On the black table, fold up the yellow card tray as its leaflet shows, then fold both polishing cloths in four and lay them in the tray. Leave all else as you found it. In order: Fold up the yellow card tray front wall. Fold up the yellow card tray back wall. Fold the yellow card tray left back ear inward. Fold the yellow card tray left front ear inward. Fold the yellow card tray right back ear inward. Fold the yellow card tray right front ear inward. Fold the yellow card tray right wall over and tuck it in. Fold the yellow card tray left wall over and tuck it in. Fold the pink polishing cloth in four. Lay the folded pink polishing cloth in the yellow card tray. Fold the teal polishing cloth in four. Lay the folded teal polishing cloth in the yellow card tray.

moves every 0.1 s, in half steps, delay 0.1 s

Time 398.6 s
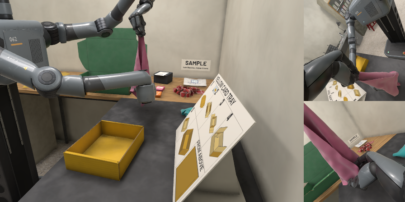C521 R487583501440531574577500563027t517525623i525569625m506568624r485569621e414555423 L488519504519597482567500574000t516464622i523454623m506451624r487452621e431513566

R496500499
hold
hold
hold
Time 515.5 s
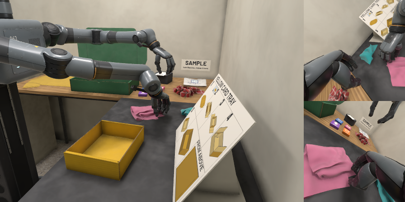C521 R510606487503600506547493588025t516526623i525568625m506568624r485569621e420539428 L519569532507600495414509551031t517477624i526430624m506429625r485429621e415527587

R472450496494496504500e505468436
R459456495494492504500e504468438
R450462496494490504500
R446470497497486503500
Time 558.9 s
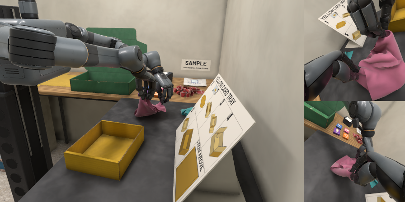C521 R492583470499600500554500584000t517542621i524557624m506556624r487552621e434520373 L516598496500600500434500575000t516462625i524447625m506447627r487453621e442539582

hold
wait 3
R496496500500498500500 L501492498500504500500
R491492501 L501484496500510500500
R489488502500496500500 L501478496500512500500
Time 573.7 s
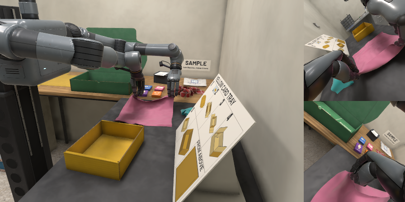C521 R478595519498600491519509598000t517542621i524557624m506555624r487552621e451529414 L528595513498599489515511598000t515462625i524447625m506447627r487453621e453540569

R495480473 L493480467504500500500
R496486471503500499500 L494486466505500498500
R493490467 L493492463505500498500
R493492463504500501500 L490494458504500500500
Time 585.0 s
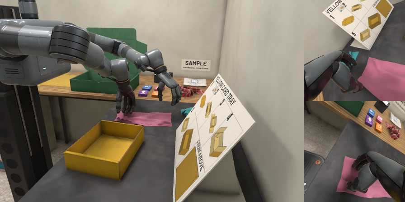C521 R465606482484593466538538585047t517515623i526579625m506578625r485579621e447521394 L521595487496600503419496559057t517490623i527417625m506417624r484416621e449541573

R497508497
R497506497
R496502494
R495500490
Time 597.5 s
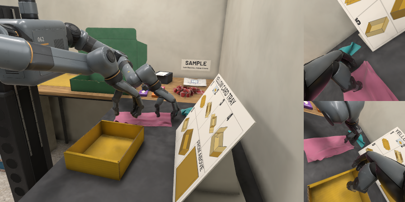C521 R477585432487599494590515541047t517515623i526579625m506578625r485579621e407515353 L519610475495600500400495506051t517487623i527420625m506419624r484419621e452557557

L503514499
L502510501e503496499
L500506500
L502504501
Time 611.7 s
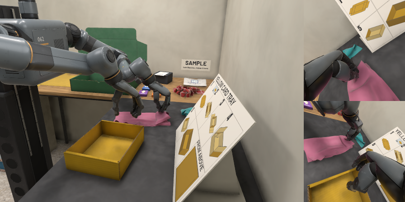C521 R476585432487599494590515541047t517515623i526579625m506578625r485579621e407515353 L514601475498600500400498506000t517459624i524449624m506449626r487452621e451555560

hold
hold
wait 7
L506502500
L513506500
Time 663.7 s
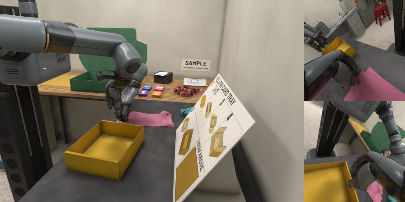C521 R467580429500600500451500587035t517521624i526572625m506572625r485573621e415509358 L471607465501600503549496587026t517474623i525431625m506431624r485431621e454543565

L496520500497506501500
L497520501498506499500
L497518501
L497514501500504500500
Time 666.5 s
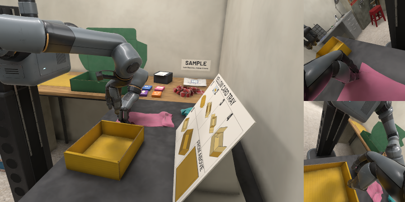C521 R467580429500600500451500587035t517521624i526572625m506572625r485573621e415509358 L471613466502600503554497584000t517462625i524447626m506446626r487452621e454546564

Lt501491497i499507498m500503498
Lt501486496i499509497m500504498
Lt501482494i499511496m500504497
hold
hold
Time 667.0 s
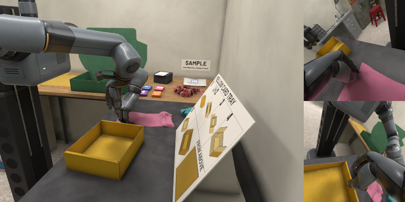C521 R467580429500600500451500587035t517521624i526572625m506572625r485573621e415509358 L471613466502600503554497584000t517462625i524447626m506448625r487453621e454546564

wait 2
L500504504
L502500505
L502494505
L502486507499500502500
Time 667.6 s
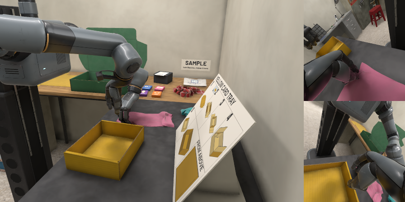C521 R467580429500600500451499587035t517521624i526572625m506572625r485573621e415509358 L472613467502600503554496584000t517462625i524447626m506448625r487453621e454545565

L500480506
L500480504
L500480504
L500480504
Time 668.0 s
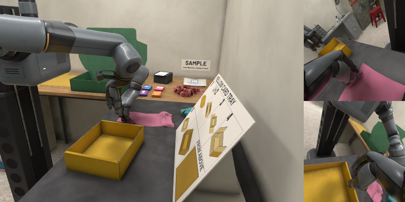C521 R467580429500600500451500587035t517521624i526572625m506572625r485573621e415509358 L472609468501600503554497584000t517462625i524447626m506448625r487453621e453544566

L500482504
L500484504
L501490503
L502494501
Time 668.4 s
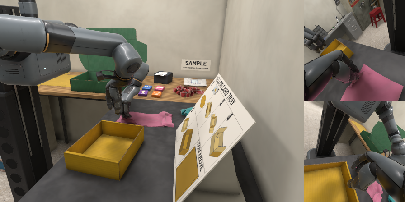C521 R467580429500600500451500587035t517521624i526572625m506572625r485573621e415509358 L472605469501600502554497584000t517462625i524447626m506448625r487453621e453542567

L500498500
hold
hold
hold
L503486510497496501500
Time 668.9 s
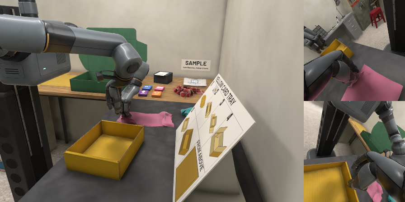C521 R467580429500600500451500587035t517521624i526572625m506572625r485573621e415509358 L472605469501600502554497584000t517462625i524447626m506448625r487453621e453542567

L506470517497492501500e492478522
L508464524497490501500e490472526
L508466524499490502500
L507472526499488502500
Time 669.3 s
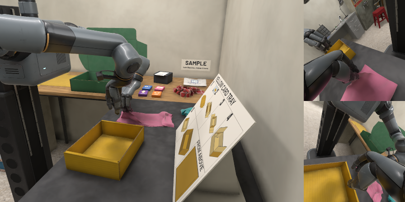C521 R467580429500600500451499587035t517521624i526572625m506572625r485573621e415509358 L473598474500600501548499588000t517462625i524447626m506448625r487453621e451537573

R500500500500498500500 L510474530500488500500
R498500506500490500500 L511478532500490500500
R495500513500482500500 L511480534500490500500
R493502519500478500500 L512482537500490500500
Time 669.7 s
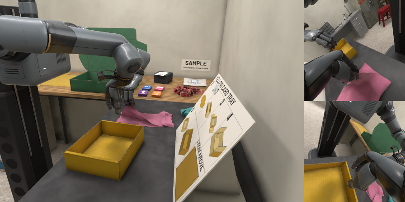C521 R466580430500600500445499584035t517521624i526572625m506572625r485573621e417510359 L476593480500600501541499591000t517462625i524447626m506448625r487453621e447533578

R494502521500476500500 L513482539500490500500
R495502524498474499500e529502519 L512484541500490500500
R495504526498476499500e532500523 L512488541500490500500
R496504528500476500500 L513492539499490502500
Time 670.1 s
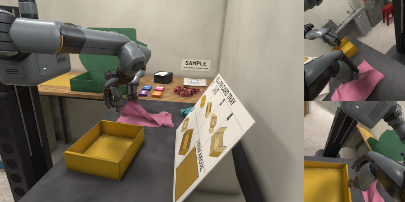C521 R465580435500600500431500572035t517521624i526572625m506572625r485573621e423511363 L478590489501600500534500594000t516462625i524447626m506448625r487453621e442529584

R495506530500474500500 L514494537500490500500
R496506535500474500500 L514498535500490500500
R496508539500476500500 L513502535502490501500
R496510545500476500500 L513506533502490501500
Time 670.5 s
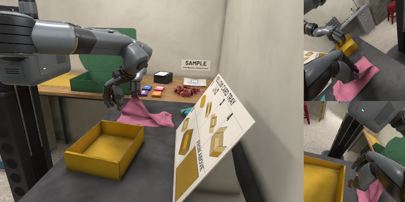C521 R465582442500600500419500558035t517521624i526572625m506572625r485573621e430513368 L481590497500600500526499596000t516462625i524447626m506448625r487453621e438526588

R497512548498474499500 L514508531500492500500
R496514550499476497500e538510542 L514510531500492500500
R496516550501476498500e535510543 L513512528500492500500
R495518547501476498500e534512545 L512514526500492500500
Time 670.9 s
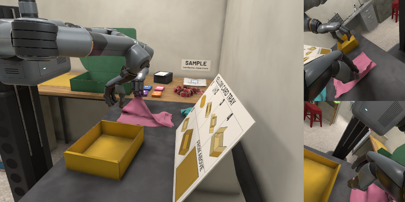C521 R464585452500600500409501542035t517521624i526572625m506572625r485573621e438516377 L484592503500600501520499598000t516462625i524447626m506448625r487453621e434525590

R498518546501478498500e531514544 L511514523500494500500
R499520542499482497500e529512543 L511514523500494500500
R498524540498486499500e524514539 L509514521500494500500
R501526537501488498500e519516535 L504510512
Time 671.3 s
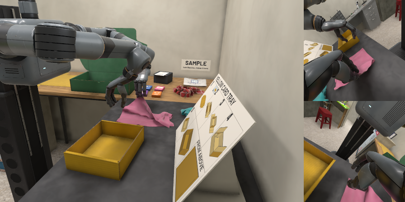C521 R464589462501600499404502529035t517521624i526572625m506572625r485573621e444519387 L487595508500600500516500599000t516462625i524447626m506448625r487453621e433525591

R501528537501490498500
R503532533501492498500 L500500500
R503532531501492498500
R504532529501492498500
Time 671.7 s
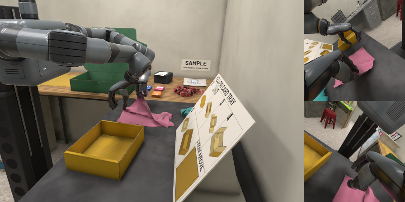C521 R464596469502600500403502522035t517521624i526572625m506572625r485573621e447523394 L487595509500600500515500599000t516462625i524447626m506448625r487453621e432525592

R503528525499492497500
R501516515
R500504504500498500500
hold
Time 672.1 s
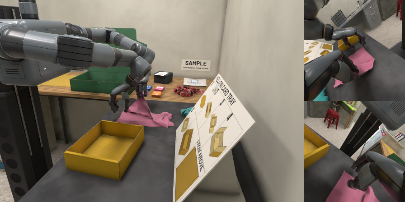C521 R465600473503600499402503518035t517521624i526572625m506572625r485573621e449526399 L487595509500600500515500599000t516462625i524447626m506448625r487453621e432525592

hold
hold
hold
R498508499t500503500i500499500r500497500
R498516499t501507499i500496500m500498500
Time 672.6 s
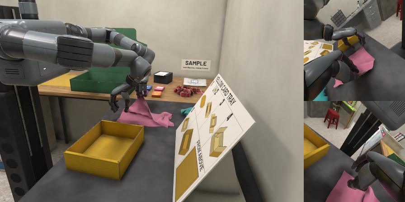C521 R465600473503600499402503518034t517522624i526572625m506572625r485572621e449526399 L487595509500600500515500599000t516462625i524447626m506448625r487453621e432525592

R496520499t500502500i500499500m500499500
R496522499t500505499i500496500m500498500
R496524499t500499500i500499500e500506504
R498524499t500499500
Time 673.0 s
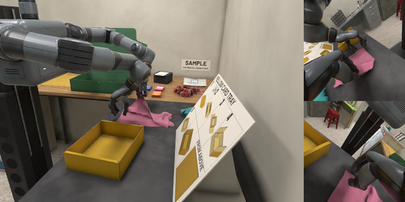C521 R464605472503600499402503518026t517526623i525568625m506570625r485570621e448528399 L487595509500600500515500599000t516462625i524447626m506448625r487453621e432525592

R498522499m500499500
R496522499499500502500
R496518499
R498516499
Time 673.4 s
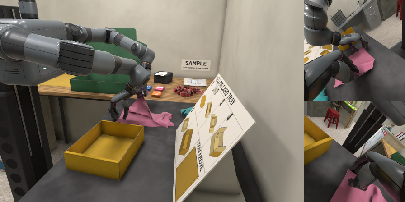C521 R464610472502600499402502518028t517525623i525569625m506569625r485570621e448531400 L487595509500600500515500599000t516462625i524447626m506448625r487453621e432525592

R498514499
R498512499502500501500
R498508499
R500504500
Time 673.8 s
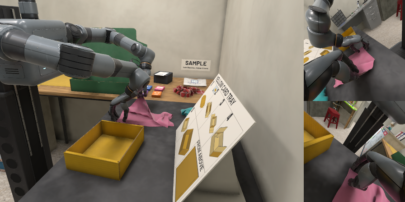C521 R463612472501600500402501518028t517525623i525569625m506569625r485570621e448532400 L487595509500600500515500599000t516462625i524447626m506448625r487453621e432525592

R500502500
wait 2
R503502499t500505500i500495500m500495500r500495500
hold
R503502499t500505500i499494500m500495500r500495500
R503504499t500504500i499494500m500495500r500495500
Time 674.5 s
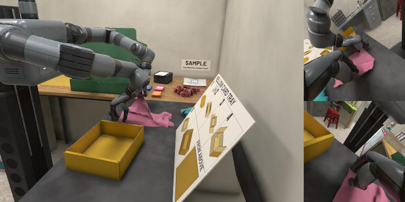C521 R464612472501600500402501518020t517528624i525565625m506565625r486565621e448532400 L487595509500600500515500599000t516462625i524447626m506448625r487453621e432525592

R504504500t500504500i499494500m500495500r500495500
R504504500t500505500i499493499m500495500r501494500
R505504498t500505500i499492499m500495500r501494500
R505504498t500505500i499493499m500495500r501494500
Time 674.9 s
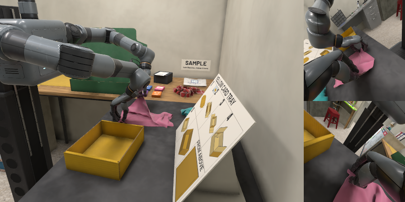C521 R464612472501600500402501519010t517532624i525559625m506559625r486559621e448532400 L487595509500600500515500599000t516462625i524447626m506448625r487453621e432525592

Rt500505500i499494500m500494500r501494500
Rt500505500i499495500m500494500r501494500
R500504500499500502500t500506499i499494499m500494499r501494500
Rt500502499i499494498m500493499r500495499
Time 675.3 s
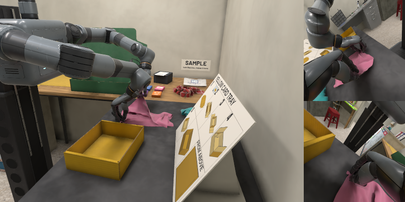C521 R465612472502600500402502519001t517536624i524553625m506553626r487551622e448532401 L487595509500600500515500599000t516462625i524447626m506448625r487453621e432525592

Rt501507498m500498499
Rt501511496i500495498m500498498
Rt501515496i499494498m500498498
hold
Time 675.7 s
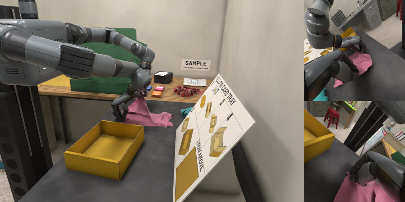C521 R465612472501600500402501519000t517540623i524549624m506550624r487547621e448533401 L487595509500600500515500599000t516462625i524447626m506448625r487453621e432525592

hold
Rm500497499
R500502500t502510496i499492497
R500500500
R500496500500502500500
R500488500
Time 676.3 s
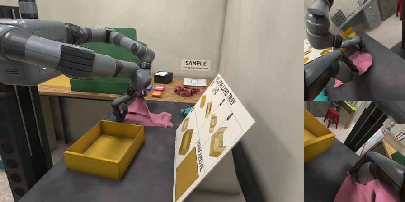C521 R465612472501600500402501519000t516542623i524550625m506549624r487547621e448532401 L487595509500600500515500599000t516462625i524447626m506448625r487453621e432525592

R502484501500504500500
R501482503501504503500
R501480503501504503500e501484496
R501478503500504500500
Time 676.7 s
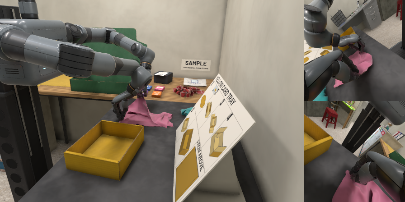C521 R465608472500600500402500522000t516542623i524550625m506549624r487547621e448530400 L487595509500600500515500599000t516462625i524447626m506448625r487453621e432525592

R502478501500506500500
R500482500
R500488500i500494498m500499499r500504500
R499492502499502502500t502507498i500496498
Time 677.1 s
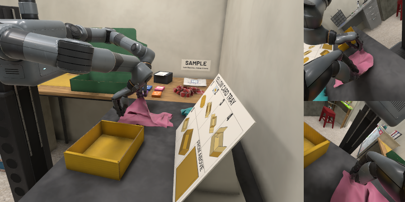C521 R465604472500600500403500524000t516542623i524550625m506549624r487548620e448528399 L487595509500600500515500599000t516462625i524447626m506448625r487453621e432525592

R501494503t501502500i500499499m500501500
Rt501501499i500500499
Rt501502499i500502500
Ri500502500
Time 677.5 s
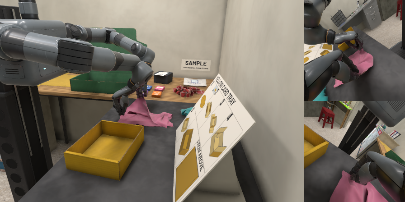C521 R466604473499600500403499525000t515539623i524549624m506550624r487551621e448528399 L487595509500600500515500599000t516462625i524447626m506448625r487453621e432525592

Rt501504499i500501500
Ri500504501
R500502500t501498500i501508502m500505501r500505501
R500504500500498500500t501488500i501516502m500512501r499514501
R501506498502496501500t501482500i502522500m500516500r498518501
R501506498502494501500m500511499r499511499
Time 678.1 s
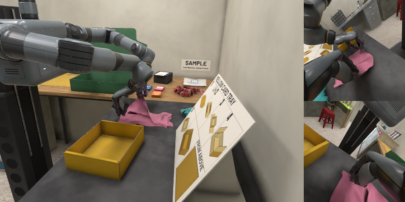C521 R466604472499600500403499524016t516529623i525562626m506561625r486564622e448529399 L487595509500600500515500599000t516462625i524447626m506448625r487453621e432525592

R502508501500494500500m500510500r499508499
R501508503499496502500
R500506500499496502500
R501504498500496500500
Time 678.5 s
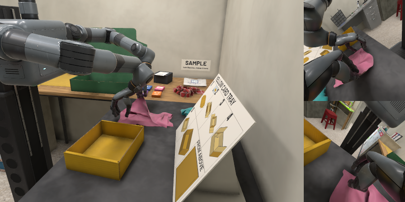C521 R466606473498600500402498520034t516521623i526572625m506571625r485572621e449530401 L487595509500600500515500599000t516462625i524447626m506448625r487453621e432525592

R500504500t501500501i500499500
R500504500500498500500
Rt500501500
hold
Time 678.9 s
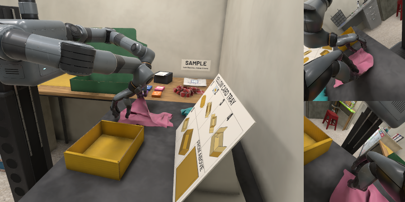C521 R466607473498600500402498519033t517522624i526571625m506571625r485572621e449530401 L487595509500600500515500599000t516462625i524447626m506448625r487453621e432525592

hold
R496504500
R492512499
R492516499501500498500
R492514499
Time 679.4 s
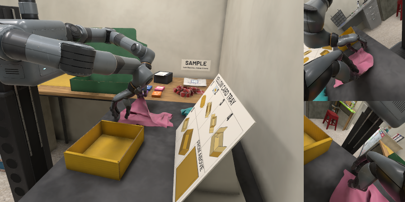C521 R465608473498600500402498519033t517522623i526571625m506571625r485572621e449531401 L487595509500600500515500599000t516462625i524447626m506448625r487453621e432525592

R490512498
R492514499499500497500
R494512500
R494510500
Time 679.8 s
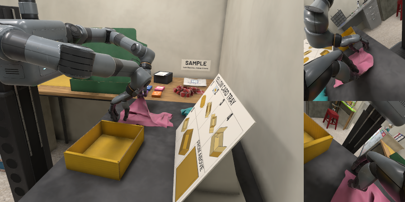C521 R463611472500600500402500519033t517522623i526571625m506571625r485572621e448532400 L487595509500600500515500599000t516462625i524447626m506448625r487453621e432525592

R494508500
R496506500
hold
R498506499i500501500m500501500
